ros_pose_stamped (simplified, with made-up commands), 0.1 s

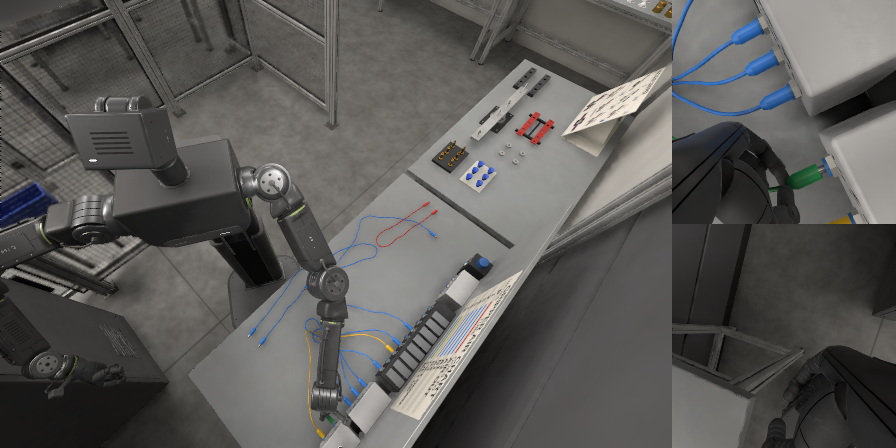R 370 -345 136, 9 93 -35, 28 -37 -89, 10, tips 14 24 91, 14 55 91, 5 37 62, -8 34 55, -18 34 49. L 636 194 54, 54 -44 -71, 50 -51 70, 0, tips 13 -33 91, 16 -45 92, 6 -37 54, -9 -35 49, -18 -35 44. Base. Camera 551 229 1160, -44 14 -89, 27 96 2
right_pose: {position: {x: 0.3698, y: -0.3447, z: 0.1359}, orientation: {x: -0.817, y: -0.092, z: -0.120, w: 0.556}}
right_gripper: {position: 0.0098}
right_thumb: {thumb_x: 0.0145, thumb_y: 0.0236, thumb_z: 0.0907}
right_index: {index_x: 0.0145, index_y: 0.0552, index_z: 0.0914}
right_middle: {middle_x: 0.0055, middle_y: 0.0369, middle_z: 0.0623}
right_ring: {ring_x: -0.0083, ring_y: 0.0339, ring_z: 0.0552}
right_little: {little_x: -0.0182, little_y: 0.0335, little_z: 0.0494}
left_pose: {position: {x: 0.6365, y: 0.1938, z: 0.0539}, orientation: {x: 0.852, y: 0.363, z: 0.178, w: 0.333}}
left_gripper: {position: 0.0000}
left_thumb: {thumb_x: 0.0133, thumb_y: -0.0328, thumb_z: 0.0906}
left_index: {index_x: 0.0161, index_y: -0.0452, index_z: 0.0921}
left_middle: {middle_x: 0.0057, middle_y: -0.0373, middle_z: 0.0544}
left_ring: {ring_x: -0.0086, ring_y: -0.0351, ring_z: 0.0488}
left_little: {little_x: -0.0184, little_y: -0.0348, little_z: 0.0439}
base: {forward: 0.0000, left: 0.0000, turn_left: 0.000}

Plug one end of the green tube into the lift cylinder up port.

right_pose: {position: {x: 0.3707, y: -0.3443, z: 0.1358}, orientation: {x: -0.818, y: -0.092, z: -0.119, w: 0.555}}
right_gripper: {position: 0.0101}
right_thumb: {thumb_x: 0.0139, thumb_y: 0.0236, thumb_z: 0.0905}
right_index: {index_x: 0.0144, index_y: 0.0558, index_z: 0.0914}
right_middle: {middle_x: 0.0055, middle_y: 0.0369, middle_z: 0.0624}
right_ring: {ring_x: -0.0083, ring_y: 0.0338, ring_z: 0.0553}
right_little: {little_x: -0.0179, little_y: 0.0337, little_z: 0.0489}
left_pose: {position: {x: 0.6483, y: 0.2007, z: 0.0542}, orientation: {x: 0.852, y: 0.363, z: 0.179, w: 0.333}}
left_thumb: {thumb_x: 0.0155, thumb_y: -0.0392, thumb_z: 0.0871}
left_index: {index_x: 0.0171, index_y: -0.0385, index_z: 0.0886}
left_middle: {middle_x: 0.0057, middle_y: -0.0373, middle_z: 0.0534}
left_ring: {ring_x: -0.0087, ring_y: -0.0355, ring_z: 0.0484}
left_little: {little_x: -0.0179, little_y: -0.0345, little_z: 0.0437}
base: {forward: 0.0000, left: -0.0001, turn_left: 0.000}
